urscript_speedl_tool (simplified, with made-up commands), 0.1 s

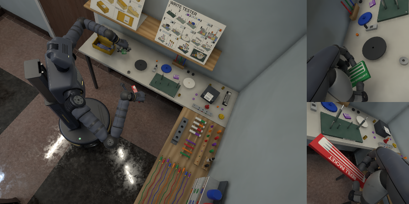R 53 1361 641, 6 100 3, 88 -7 47, 13, tips 17 27 107, 17 66 107, 6 44 66, -10 42 58, -21 41 53. L -89 1361 1078, 0 100 0, -99 0 -14, 22, tips 16 -22 107, 17 -72 107, 6 -45 63, -10 -42 56, -22 -42 51. Base. Camera 2324, 11 90 41, 99 -12 0

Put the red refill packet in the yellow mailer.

right: speedl(in_tool([0.000, 0.000, 0.000, 0.00, 0.00, 0.00]), a=5)
right: rq_move(255)
right: set_thumb([0.000, 0.000, 0.000])
right: set_index([0.000, 0.000, 0.000])
right: set_middle([0.000, 0.000, 0.000])
right: set_ring([0.000, 0.000, 0.000])
right: set_little([0.000, 0.000, 0.000])
left: speedl(in_tool([0.000, 0.000, 0.000, 0.00, 0.00, 0.00]), a=5)
left: rq_move(238)
left: set_thumb([0.000, 0.000, 0.000])
left: set_index([0.000, 0.000, 0.000])
left: set_middle([0.000, 0.000, 0.000])
left: set_ring([0.000, 0.000, 0.000])
left: set_little([0.000, 0.000, 0.000])
set_base([0.001, 0.000, 0.63])
